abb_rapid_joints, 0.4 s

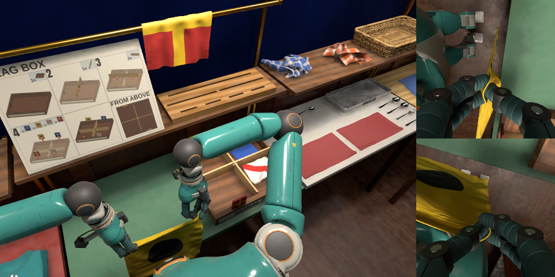R joints 118 69 -67 132 129 -91 164, 266 -126 1078, -18 1 -98, 30 -95 -6, 0, tips 0 -5 146, 12 1 147, -12 6 147. L joints 126 69 -76 133 127 -75 -89, 269 76 1078, -12 -18 -98, 99 -1 -12, 0, tips 0 5 146, 12 -2 146, -12 -5 148. Torso joints 451. Base. Camera -85 40 1795, 61 -35 -71, -48 -88 2
T_ROB_R: MoveAbsJ [117.7,68.9,-66.8,131.9,128.9,-90.9,163.7], vmax, fine, tool0;
T_ROB_R: g_MoveTo 0.0;
T_ROB_R: Set_thumb [0.0,-5.0,146.5];
T_ROB_R: Set_index [11.5,0.6,146.7];
T_ROB_R: Set_middle [-11.5,6.2,147.2];
T_ROB_L: MoveAbsJ [125.9,68.8,-75.6,133.4,127.3,-75.0,-89.5], vmax, fine, tool0;
T_ROB_L: g_MoveTo 0.0;
T_ROB_L: Set_thumb [0.0,5.4,145.8];
T_ROB_L: Set_index [11.5,-2.2,146.4];
T_ROB_L: Set_middle [-11.5,-4.8,147.8];
Set_torso [450.7];
Set_base [0.0,0.0,0.0];

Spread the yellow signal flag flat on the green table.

T_ROB_R: MoveAbsJ [112.3,67.6,-70.2,134.4,119.6,-87.1,162.4], vmax, fine, tool0;
T_ROB_R: Set_thumb [0.0,6.6,141.0];
T_ROB_R: Set_index [11.5,-6.0,143.2];
T_ROB_R: Set_middle [-11.5,-1.7,143.9];
T_ROB_L: MoveAbsJ [121.4,67.8,-80.4,136.1,117.7,-69.5,-88.8], vmax, fine, tool0;
T_ROB_L: Set_thumb [0.0,-7.8,140.5];
T_ROB_L: Set_index [11.5,6.4,142.6];
T_ROB_L: Set_middle [-11.5,6.8,142.1];
Set_base [0.0,0.2,0.0];
